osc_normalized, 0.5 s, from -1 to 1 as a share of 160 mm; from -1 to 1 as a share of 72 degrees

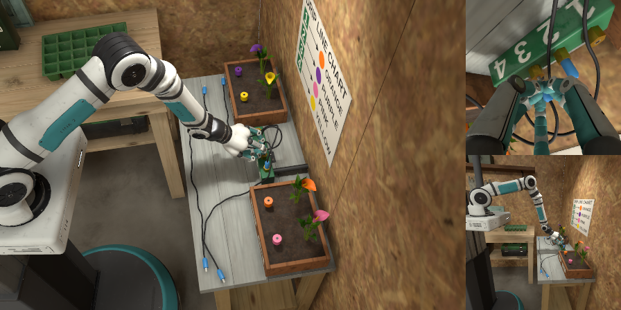R 641 336 99, 72 9 -69, 67 14 73, 11, tips 0 -10 144, 9 -3 143, 13 8 145, -13 9 146, -9 -3 143. Base. Camera 573 -483 1342, -1 54 -84, 100 0 -2

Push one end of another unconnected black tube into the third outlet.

[0.008, -0.001, -0.036, 0.000, 0.000, 0.000, 1.00, 0.000, 0.000, 0.000, 0.000, 0.000, 0.000, 0.000, 0.000, 0.000, 0.000, 0.000, 0.000, 0.000, 0.000, 0.000, 0.000, 0.000, 0.000]
